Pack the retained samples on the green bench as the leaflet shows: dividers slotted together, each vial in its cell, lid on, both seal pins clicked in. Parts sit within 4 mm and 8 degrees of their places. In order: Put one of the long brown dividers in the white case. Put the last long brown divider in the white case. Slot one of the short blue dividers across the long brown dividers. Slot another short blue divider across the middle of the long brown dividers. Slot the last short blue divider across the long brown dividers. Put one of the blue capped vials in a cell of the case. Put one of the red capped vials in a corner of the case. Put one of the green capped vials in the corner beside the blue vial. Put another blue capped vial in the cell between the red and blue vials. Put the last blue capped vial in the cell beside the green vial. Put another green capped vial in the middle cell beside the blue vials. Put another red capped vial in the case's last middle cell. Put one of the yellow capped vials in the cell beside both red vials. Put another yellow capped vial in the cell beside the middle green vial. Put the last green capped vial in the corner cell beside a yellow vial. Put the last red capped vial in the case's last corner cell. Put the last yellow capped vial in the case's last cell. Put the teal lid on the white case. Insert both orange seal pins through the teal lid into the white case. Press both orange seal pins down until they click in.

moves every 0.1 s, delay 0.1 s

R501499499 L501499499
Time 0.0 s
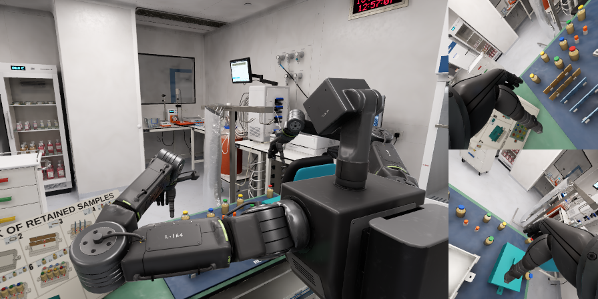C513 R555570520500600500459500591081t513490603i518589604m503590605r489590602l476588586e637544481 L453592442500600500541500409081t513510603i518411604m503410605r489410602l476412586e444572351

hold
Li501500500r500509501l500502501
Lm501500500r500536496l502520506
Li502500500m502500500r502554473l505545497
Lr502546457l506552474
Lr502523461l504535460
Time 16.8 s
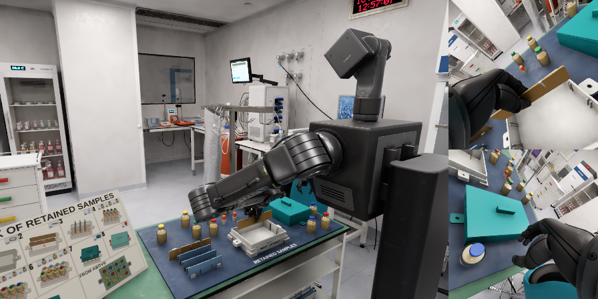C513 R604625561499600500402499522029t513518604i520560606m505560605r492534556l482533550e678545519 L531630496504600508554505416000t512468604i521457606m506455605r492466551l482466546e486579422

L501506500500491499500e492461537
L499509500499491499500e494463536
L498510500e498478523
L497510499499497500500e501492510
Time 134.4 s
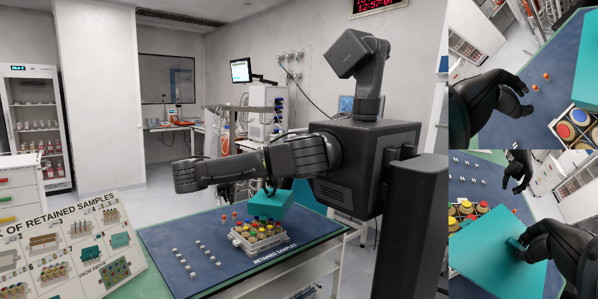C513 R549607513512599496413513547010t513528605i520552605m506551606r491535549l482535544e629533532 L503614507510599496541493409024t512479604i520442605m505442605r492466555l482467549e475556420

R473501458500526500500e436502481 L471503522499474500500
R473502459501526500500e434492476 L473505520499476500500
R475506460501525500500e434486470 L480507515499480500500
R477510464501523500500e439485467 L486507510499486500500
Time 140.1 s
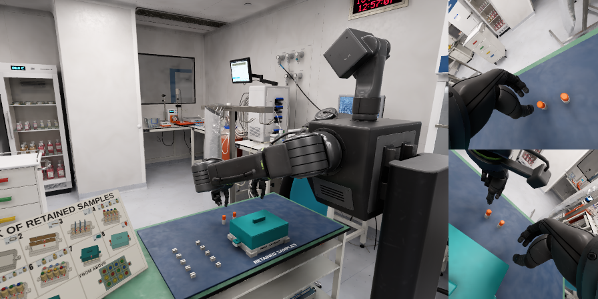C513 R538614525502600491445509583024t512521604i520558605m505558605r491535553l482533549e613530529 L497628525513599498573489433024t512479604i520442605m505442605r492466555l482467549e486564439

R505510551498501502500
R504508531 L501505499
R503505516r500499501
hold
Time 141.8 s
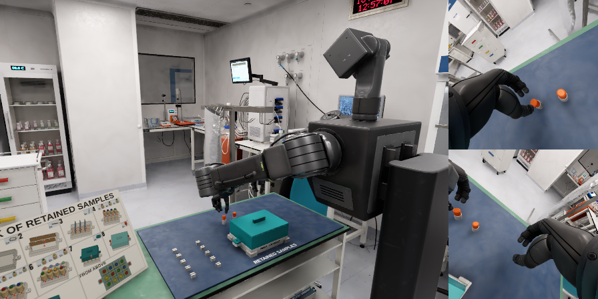C513 R540617544499599488446510584024t512521604i520558605m505558605r491534555l482533550e619533530 L497634526512599498573490433024t512479604i520442605m505442605r492466555l482467549e488568439

L503518498
L503519499500501500500t500497500i500503500m500503500
L503515499t500495500i500505500m500505500
L502511499i500505500m500505500
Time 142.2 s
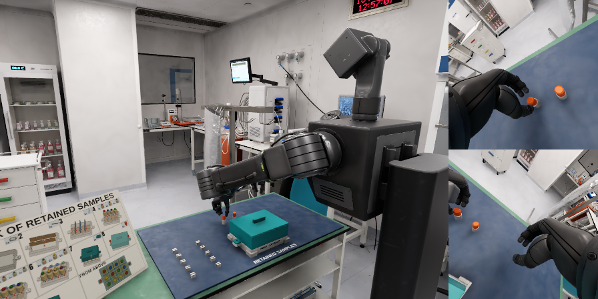C513 R540617544499599488446510584024t512521604i520558605m505558605r491534555l482533550e619533530 L498639525513599498573490433024t512479604i520443605m505442605r492466555l482467549e490570440

Lt500496500i500505500m500505500
Lt500496500i500505500m500505500
Lt500496500i500505500m500505500
Lt500501500m500505500
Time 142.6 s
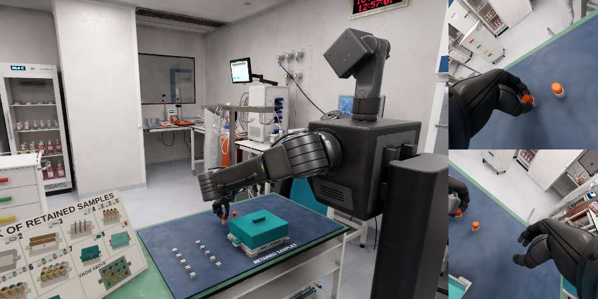C513 R540617544499599488446510584024t512521604i520558605m505558605r491534555l482533550e619533530 L498642526512599498573490432013t513474605i520449605m505449605r492466555l482467549e491571440

Lt500501500i499500500
L501498498t501494498i499502499m500501499r500500499
L501491498r500500498l500500499
L501481498i500503499l500500498e494489501
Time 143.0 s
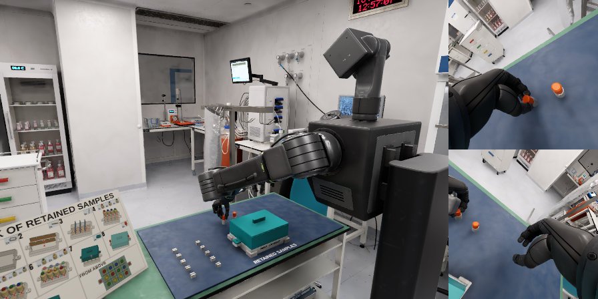C513 R540617544499599488446510584024t512521604i520558605m505558605r491534555l482533550e619533530 L498642526512599498573490432011t512475605i520450606m505452606r492466555l482467549e491571440

L501468496t500495499m500502499r500500498
L502457492500501500500r500499498
L505451480500502500500
L507450466499503500500
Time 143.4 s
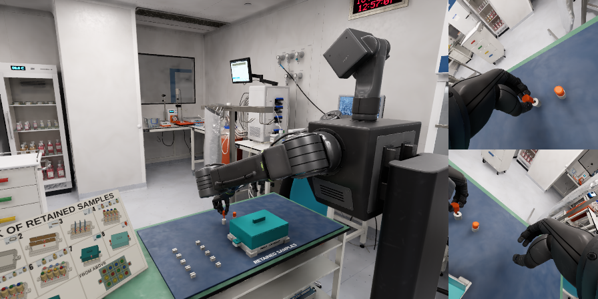C513 R540617544499599488446510584024t512521604i520558605m505558605r491534555l482533550e619533530 L498634525512599498573490432010t512473604i520450606m506451605r492466553l482467548e488567439

L509458451499504500500e473480461
R499499498 L511469440499504500500e474483453
R491499495e487499496 L512481433499504500500e477486448
R480499491 L513490430499504500500
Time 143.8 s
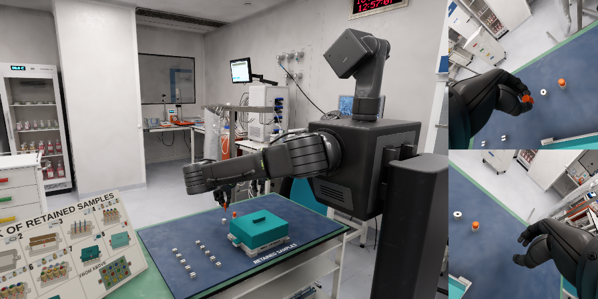C513 R540617544499599488446510584024t512521604i520558605m505558605r491534555l482533550e619533530 L500621513512599498570490430010t512473604i520450606m506451605r492465552l482467548e479561428

R465500485 L514498428499504499500
R452501480 L514505428499504499500
R444505477 L513514431499504499500
R442513476500500500500e450532475 L512522437499504499500
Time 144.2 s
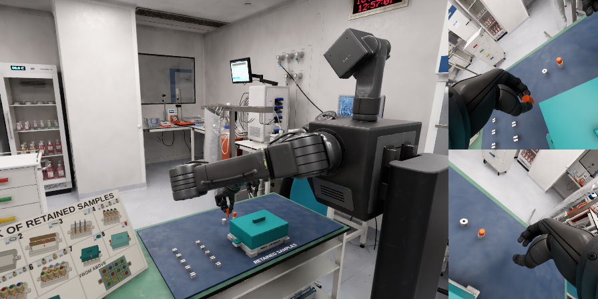C513 R531617541500599488446510584024t512521604i520558605m505558605r491534555l482533550e610534528 L503619491511599498567491427010t512473604i520450606m506451605r492465552l482467548e474559411

R450526479e453539472 L510528453e501504465
R461539483 L508529470499503500500e502506480
R475543489 L505522485e502504492
R487540494e484541481
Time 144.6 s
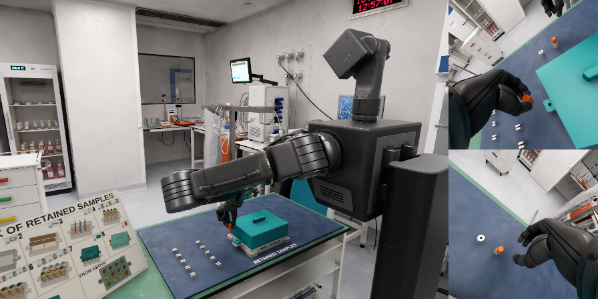C513 R514623535501599487446511584024t512521604i520558605m505558605r491534555l482533550e596544521 L504626475512599497565490424010t512473604i520450606m506451605r492465552l482467548e473560398

R496528497
R500515499 L502501499500500500500
hold
hold
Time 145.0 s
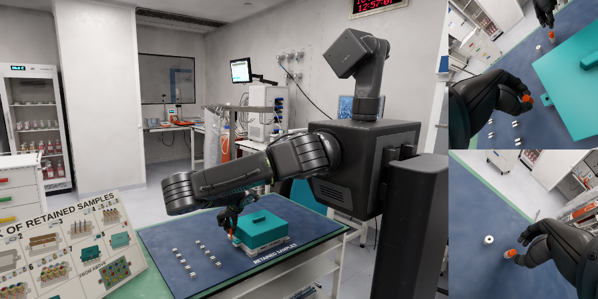C513 R511634534500599487446511584024t512521604i520558605m505558605r491534555l482533550e592553517 L505630474512599496564490424010t512473604i520450606m506451605r492465552l482467548e473561397

hold
hold
hold
Lt502495499l501500499
R503499500 L502499500
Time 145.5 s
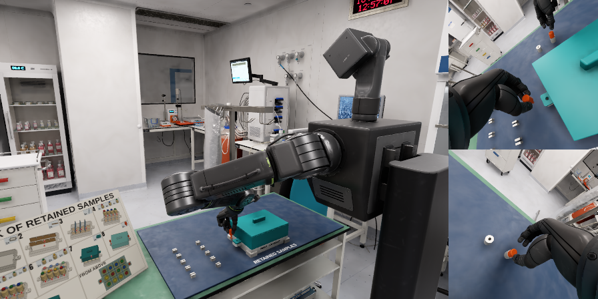C513 R510634534500599487446510584024t512521604i520558605m505558605r491534555l482533550e592554517 L505630473512599496564490424010t512473604i520450606m506451605r492465552l482467548e473561397

hold
hold
L502499500
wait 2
R502506499 L506503503501500500500
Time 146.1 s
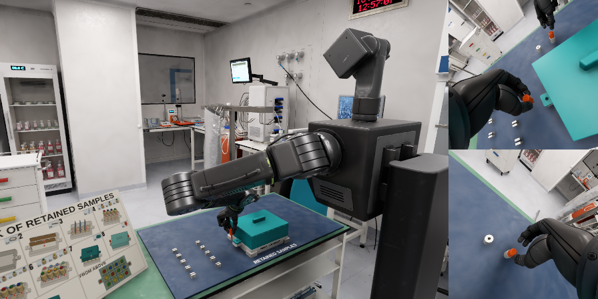C513 R511634534500599488446510584024t512521604i520558605m505558605r491534555l482533550e592554517 L505630474512599496564490424010t513473605i520450606m506451605r492465552l482467547e473561397

R502513498 L510506506
R502518497 L515508509502500500500
R502519497t500502500i500497500m500498500 L516508510502500499500
R502515498t500505500i500494500m500495500 L515507509502500499500
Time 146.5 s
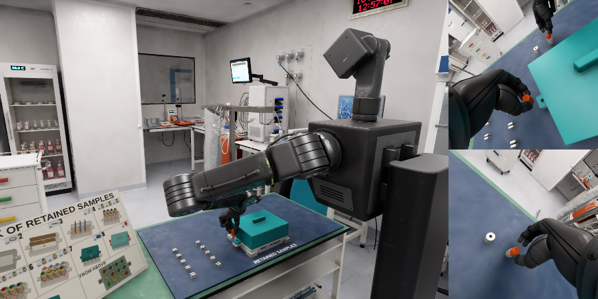C513 R511638534500599487446511584024t512521604i520558605m505558605r491534555l482533550e591556516 L508632475512599498564490424010t513473605i520450606m506451605r492465552l482467547e474563399

R502511498 L511505506
Rt500504500i500494500m500495500 L508504503
Rt500504500i500494500m500495500 L504504501501500500500t500495499
Rt500504500i500494500m500495500 L503505500
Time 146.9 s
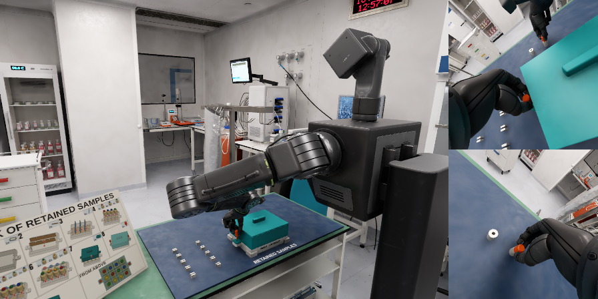C513 R511642534500599487446510584014t512526604i520551606m505552605r491534555l482533550e591559514 L511633477513599499564491424010t513473605i520450606m506451605r492465552l482467547e475566402

Rt500499500i500497500m500495500 L502506500501500500500
Rt501503499i500497499m500499499 L501506499503499497500
R502498500t501505499r500500499l500500499 L501507499507499493500
R502491499r500500498l500500498 L500507499509499490500
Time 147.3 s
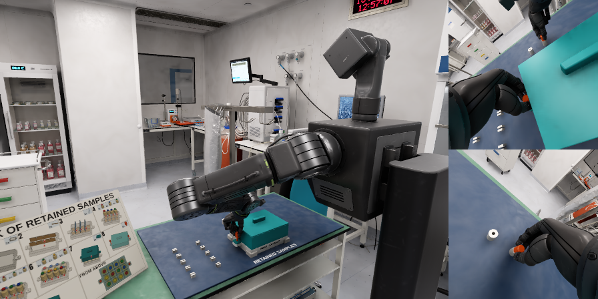C513 R511642534500599488446510584011t512525605i520549606m505550605r491534555l482533550e590559514 L511635477514599501564491424010t513473605i520450606m506451605r492465552l482467547e475567402

R502480499 L500507498510499489500
R505465498t500504499r500500498 L501505498508499492500
R511454496500501500500i499497499l500500499e512467519
R524449491500503500500e523461525
